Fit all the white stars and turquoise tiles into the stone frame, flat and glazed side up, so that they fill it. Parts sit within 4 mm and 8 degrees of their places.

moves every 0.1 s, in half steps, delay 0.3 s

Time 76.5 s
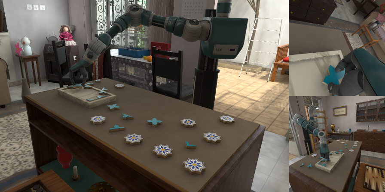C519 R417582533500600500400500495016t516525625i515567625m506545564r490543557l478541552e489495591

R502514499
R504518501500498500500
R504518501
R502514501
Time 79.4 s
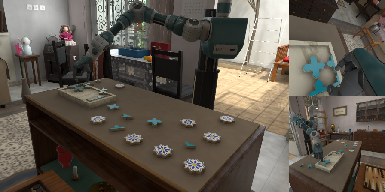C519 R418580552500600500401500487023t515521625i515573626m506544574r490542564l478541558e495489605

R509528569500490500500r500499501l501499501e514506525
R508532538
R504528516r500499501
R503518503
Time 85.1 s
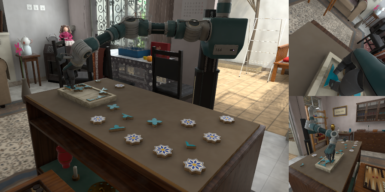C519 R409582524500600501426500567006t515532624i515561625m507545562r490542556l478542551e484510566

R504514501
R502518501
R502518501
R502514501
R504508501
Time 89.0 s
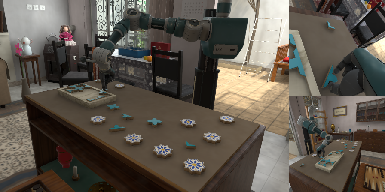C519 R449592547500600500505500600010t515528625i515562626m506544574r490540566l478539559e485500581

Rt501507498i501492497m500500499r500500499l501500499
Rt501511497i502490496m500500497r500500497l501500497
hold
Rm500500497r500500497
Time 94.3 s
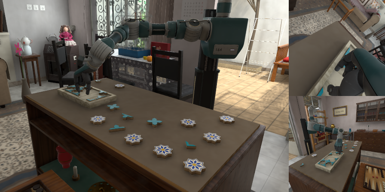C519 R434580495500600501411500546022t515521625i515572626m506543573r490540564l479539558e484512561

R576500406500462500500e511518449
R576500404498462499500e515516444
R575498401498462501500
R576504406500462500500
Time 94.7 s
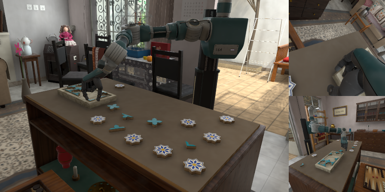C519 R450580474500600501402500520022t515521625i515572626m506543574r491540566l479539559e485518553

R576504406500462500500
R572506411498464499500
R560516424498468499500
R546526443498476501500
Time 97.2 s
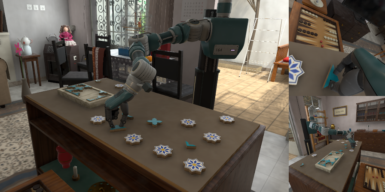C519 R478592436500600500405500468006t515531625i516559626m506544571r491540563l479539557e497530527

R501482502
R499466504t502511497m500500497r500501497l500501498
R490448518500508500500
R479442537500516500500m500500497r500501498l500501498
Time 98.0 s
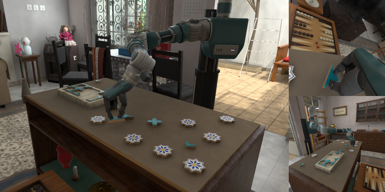C519 R476582439500600500404500473006t515531625i516559626m506544565r490541557l479541552e494526530

R432498603500548500500
R432500603500548500500
R432500603500548500500
R432500603502548501500
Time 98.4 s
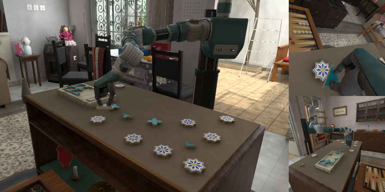C519 R462579459500600500400500505006t515531625i516559626m506545563r490542556l478542551e488522542

R433500601502546499500
R436502598500544500500
R443504587500540500500
R454508570500532500500
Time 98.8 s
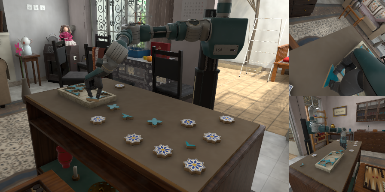C519 R447579481500600500408500540006t515531625i516559626m506545563r490543556l478542551e485517553

R469516547502522501500
R483518528502512501500
R494512513500506500500
hold
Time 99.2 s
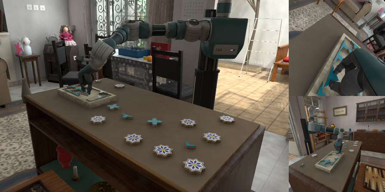C519 R435580499500600500423501564006t515531625i516559626m506545563r490543556l478542551e484514560

hold
hold
R504504501500498500500
R504510501500496500500
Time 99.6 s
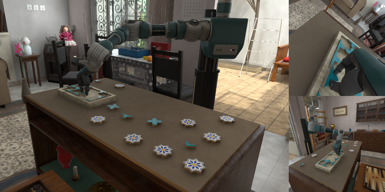C519 R432583503500600500427500569006t515531625i516559626m506545563r490543556l478542551e484514560

R504516501
R503518503
R503514503
R501510502
hold
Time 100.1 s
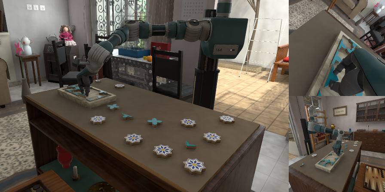C519 R433585502500600500426500568006t515531625i516559626m506545563r490543556l478542551e484514559

hold
Rt503511497r499501500
hold
Rt502508498i501491497
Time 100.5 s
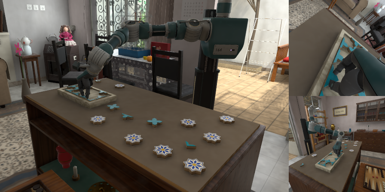C519 R433587502500600500426500568006t515531625i516559626m506545563r490543556l478542551e484515559

R503500503500498500500t500503499i500497499r501500500
R503502503t499500500i500501500r501499500
Rt499499500i500501500
Rt499498500i500502500
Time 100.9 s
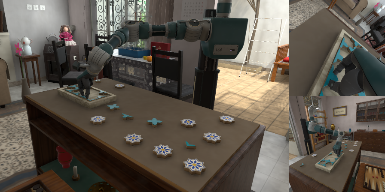C519 R433587502500600500426500568006t516531625i516559626m506545563r490543556l478542551e484515559

R502500501t500497500i500502500
Rt500495499i499507499m500500502r500500501l500499501
Rt500496500r499500503
R502494501t499500500i499502499m500499507r499499504l500499503
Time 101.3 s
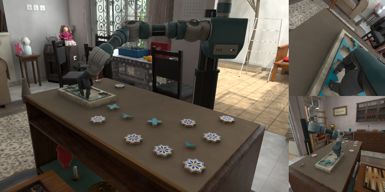C519 R433587503501600500426500567010t515529625i516561627m506545563r491542556l478542551e484515559

R504478499t500496500i500505500m500499504r500498507l501498506
R517464492499498502500t500496500i500505500m500499507
R545466467499496502500m500500505r500499505l500500503
R576478441500494500500m500500505l500500502
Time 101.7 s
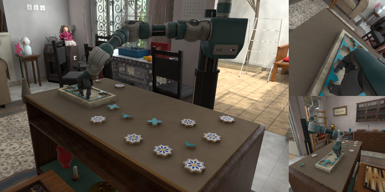C519 R433586502501600500426500567015t515525625i515567626m506544567r490542560l478541553e484514559

R596492422501494498500
R602498415500494500500
R607502413500494500500
R608502415500492500500l500500501e523528423
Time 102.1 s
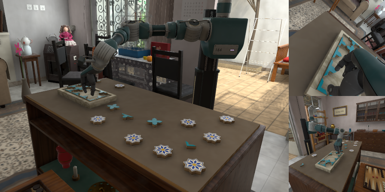C519 R444580493500600500424500564022t515521625i515572626m506543573r490540566l478540558e485517555

R607502415500492500500
R602504417500494500500
R590516429500494500500
R571526444
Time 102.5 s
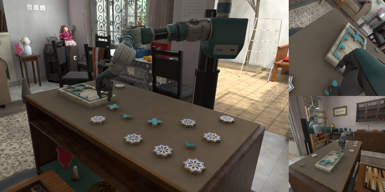C519 R466580474500600500420500560022t515521625i515572626m506543574r490540566l478539559e489523540

R543532467498498499500
R520530487498498499500
R506518500
hold
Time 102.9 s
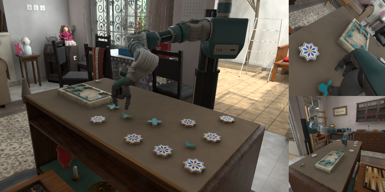C519 R483584460500600501418499558022t515521625i515572626m506543574r490540566l478539560e496529527

hold
R504512501500498500500t500505500i500495500
R504522501500496500500t500506500i500494500
R502526501i500494500
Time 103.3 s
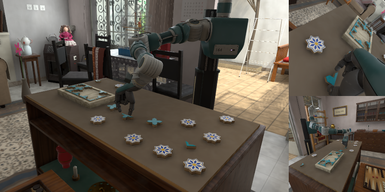C519 R484587459500600500418500557022t515521625i515572626m506543574r490540566l478539560e497530527

R501522502t500505500i500494500
R503514503t500505500i500494500
Rt500505500i500494500
Rt500505500i501494500
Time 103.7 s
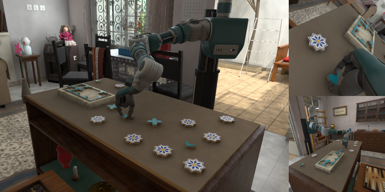C519 R484591459500600500417500556014t515527625i515566626m506543574r490540566l478539560e497531526

Rt500505500i500497500
Rt500504498i501495498
Rt500508497i501491496m500500497r500500498l501500498
Rt501508497i502490496r500500497
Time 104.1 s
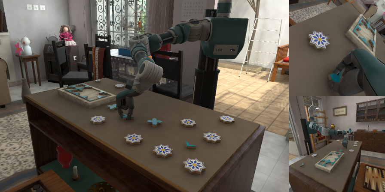C519 R485592459500600500417500556007t515531625i516561626m506543574r490540566l478539560e497532527

Rt501509498m500500497l501501497
Ri501492498m500500497r500500497
Rm500500497r500500497l501500498
R501496502m500500497l500500498
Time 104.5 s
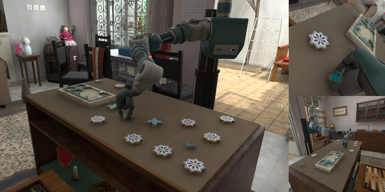C519 R484592459500600500417500556006t515531624i516560625m506544572r490540564l479539558e497532527

R501482502m500500497r500500497l500500498
R499464504
R490446520500502500500m500500497r500501497l500501498
R475440543
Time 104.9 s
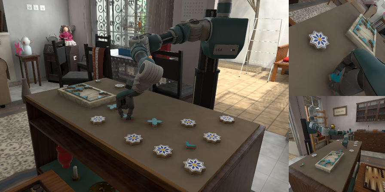C519 R484592459500600500417500556006t515532624i516560625m507544568r490540561l479540555e497531527

R453454574500506500500m500500497r500501498l500501498
R438476598500508500500
R430492609500508500500
R430498609500506500500m500501499r499501499l500501499
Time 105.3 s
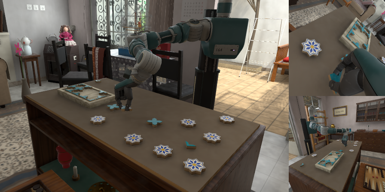C519 R481581465500600500418500557006t515532624i516560625m507544565r490541558l478541553e491525535

R430500609500508500500
R430500609500508500500
R430498609500508500500r500502499
R430498609500508500500
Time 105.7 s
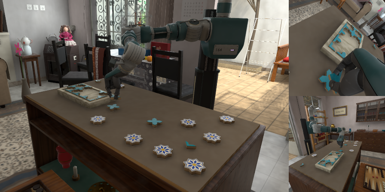C519 R466579487500600500421500561006t515532624i516560625m507545563r490541557l478542552e485516556

R430500609500508500500
R431502605502508501500e508458565
R441504593500506500500
R453510576500504500500
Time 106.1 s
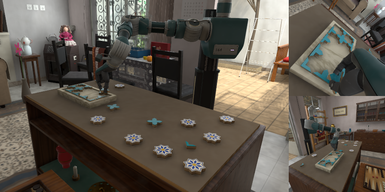C519 R452579507500600500424500565006t515532624i516560625m507545563r490543556l478542551e484506570

R468516553500504500500
R481518530
R492512512
hold
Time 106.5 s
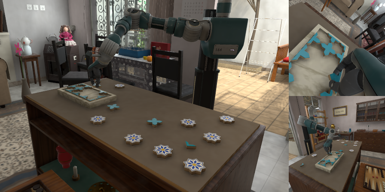C519 R439580527500600500427500569006t515532624i516560625m507545563r490543556l478542551e486498581

hold
hold
R504506501
R504512501
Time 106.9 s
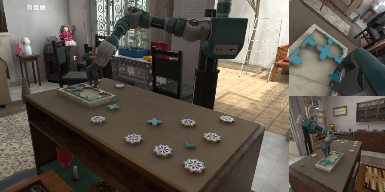C519 R437583531500600500428500570006t515532624i516560625m507545563r490543556l478542551e486498582

R504518499
R502518499
R502516501
R502510501
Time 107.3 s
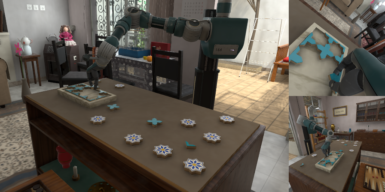C519 R437585531500600500428500569006t515532624i516560625m507545563r490543556l478542551e486498581

R502506501
hold
hold
hold
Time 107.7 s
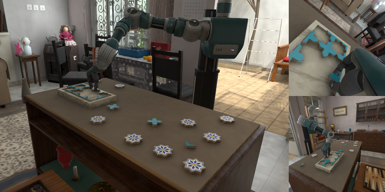C519 R437587531500600500428500569006t515532624i516560625m507545563r490543556l478542551e486499580

R501500502t501505499i501496499
R501502502t501500500i500499500
Rt500499500i500501500
Rt500498500i500502500
Rt500498500i500502500
Rt500497500i500503500
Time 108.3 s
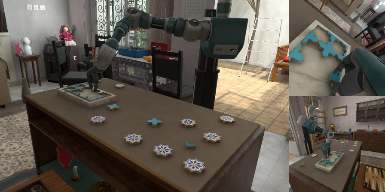C519 R437587531500600500428500569007t516531625i516561626m507545563r490543556l478542551e486499580

Ri499504500m500500501r500499501l500500501
R501496502m500499505r500498504l500498503
R501480502t500498500i500504500m500499504r500499503l501497505
R502466513500504500500m500499507r500499506l501499503
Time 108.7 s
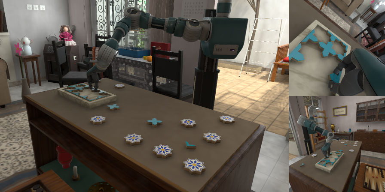C519 R437587531500600500428500570012t515528625i516564626m507545563r490543556l478542551e486499580

R499466546500514500500l501498503e507486531
R495476580500522500500m499501504r500500502l501499503
R492488606500530500500m499500502r500500502
R491494621500534500500m500500502r500500502l500500502
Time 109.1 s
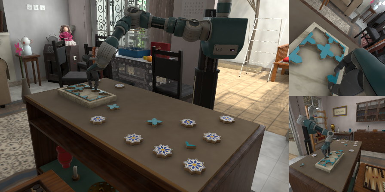C519 R437583533500600500430500571015t515526625i515568626m507543569r490541561l478540555e487496584

R492498627500536500500m500500502e519478547
R492500627500536500500m500500502r500500502l500500501e519486547
R490504624500536500500
R493508617500534500500r500499501
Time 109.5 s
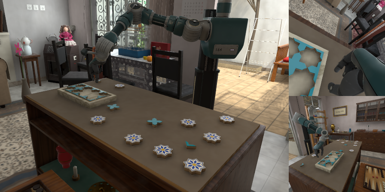C519 R435580556500600500447500585016t515526625i516569626m506543572r490541564l479539558e491490595

R494518598500530500500r500499501
R497526574502522499500e501512511
R498530543502514499500
R499528518
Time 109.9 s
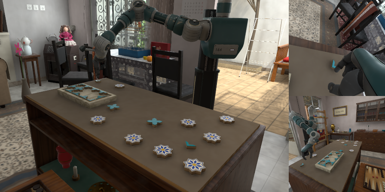C519 R433581579500600499468501595016t515526625i516569626m506543574r490541565l479539559e494487602

R501516504
hold
hold
hold
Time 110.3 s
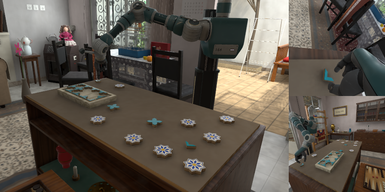C519 R432586590501600500479500598016t515526625i516569626m506543574r490540566l479539559e494490603

hold
R503502497
R504502495
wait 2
R497512497t500502500i500498500
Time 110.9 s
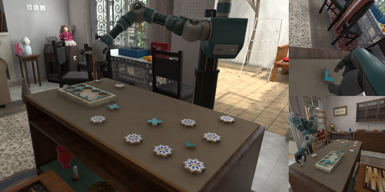C519 R432587590501600500479500598016t515526625i516569626m506543574r490540566l479539559e494490602

R493522496499498502500t500506500i500494500
R495526496
R501522498t500505500i500493500
R502512499t500505500i500493500
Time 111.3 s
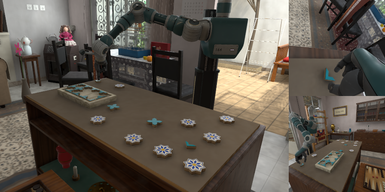C519 R432588590500600500479500598015t515526625i516568626m506543574r490540566l479539559e494491602

R502504499t499505500i500493500
Rt500505500i501493500
Rt500506499i501493499
Rt500504499i501495498
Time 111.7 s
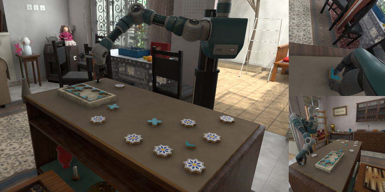C519 R431592589500600500478500598003t515533625i516559626m506543574r490540566l479539559e492493600

Rt501508497i502491496m500500498r500501498l500501499
Rt501510496i502490496m500500497r500500497l501500497
Rt501510497m500500497l501501497
Rm500500497r500500497
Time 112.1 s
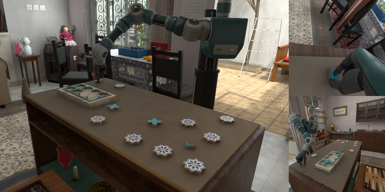C519 R431592589500600500478500598000t515535625i516556626m506543574r490540566l479539559e492493600

Rm500500497r500500497l501500498
R502498501m500500497l500500498
R502482501m500500497r500500497l500500498
R503462497500498500500
